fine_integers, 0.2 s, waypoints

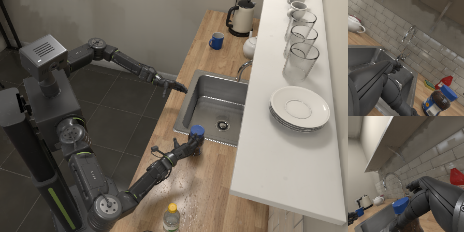R 498 -313 188, 62 75 -24, 76 -50 41, 81, tips 12 -10 103, 18 88 105, 3 89 105, -11 90 102, -23 87 86. L 601 -36 161, -9 -96 -26, -100 9 0, 81, tips 12 23 95, 18 -103 95, 4 -104 97, -10 -104 93, -24 -100 76. Camera 60 -933 1184, 34 57 -75, 88 -48 4
49767,-31271,18773,-18047,-13885,-17393,8060,1227,-1050,10318,1773,8792,10465,315,8944,10522,-1093,9035,10217,-2313,8684,8630,60149,-3620,16126,13263,-14486,10125,8060,1193,2345,9540,1771,-10300,9529,374,-10360,9684,-1049,-10375,9345,-2399,-9963,7621

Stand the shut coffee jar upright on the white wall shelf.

50031,-31234,16657,-18270,-11100,-18783,8060,1228,-1064,10361,1770,8859,10441,316,9006,10520,-1090,9034,10219,-2331,8769,8550,60176,-3610,16107,13261,-14481,10124,8060,1317,2442,9530,1764,-10302,9525,376,-10362,9680,-1040,-10387,9418,-2395,-9972,7611
